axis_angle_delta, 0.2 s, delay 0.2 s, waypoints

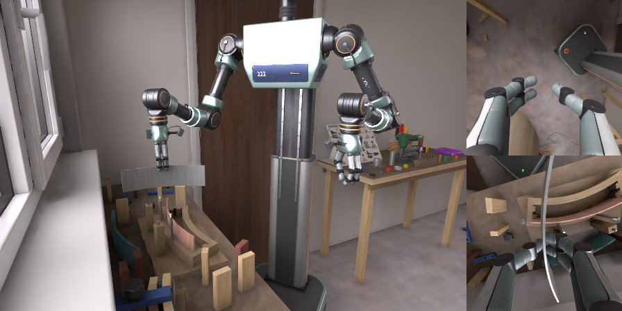R 503 -285 1032, 1 5 -100, 74 67 4, 0, tips 0 -8 145, 12 7 146, -12 7 146. L 305 299 1018, 0 0 -100, -75 -66 1, 23, tips 0 21 145, 12 -19 146, -12 -19 146. Base. Camera 1252 404 1320, -85 -46 -25, -48 88 -1

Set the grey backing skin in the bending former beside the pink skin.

right position: 0.9 2.1 0.1; rotation: 0.01 -0.02 1.00 19.0; thumb: 0.0 1.9 -1.1; index: 0.0 -1.5 -0.8; middle: 0.0 -1.5 -0.8
left position: 0.0 -0.1 0.0; rotation: 0.77 -0.44 0.45 0.5; gripper: 2.4; thumb: 0.0 0.1 0.0; index: 0.0 0.0 0.0; middle: 0.0 0.0 0.0
base: 0.0 0.1 0.0
